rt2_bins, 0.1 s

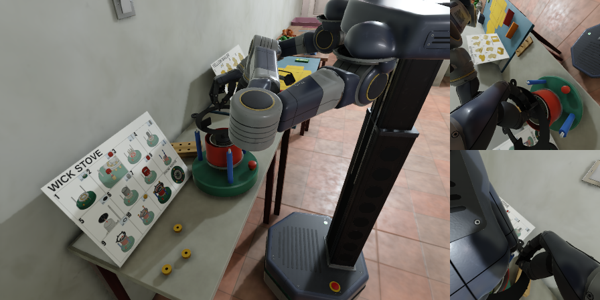R 468 6 286, 25 29 -93, 89 31 33, 0, tips 14 40 123, 23 54 126, 6 54 125, -10 43 56, -22 42 51. L 375 75 287, 40 29 -87, 3 95 32, 2, tips 15 -41 123, 22 -57 123, 5 -58 125, -11 -43 56, -22 -41 51. Base. Camera 265 828 700, 18 -78 -59, -98 -20 -4

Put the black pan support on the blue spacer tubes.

0 128 128 116 130 126 128 255 128 128 128 128 128 128 128 128 128 128 128 128 128 128 128 128 128 116 130 126 128 255 128 128 128 128 128 128 128 128 128 128 128 128 128 128 128 128 128 128
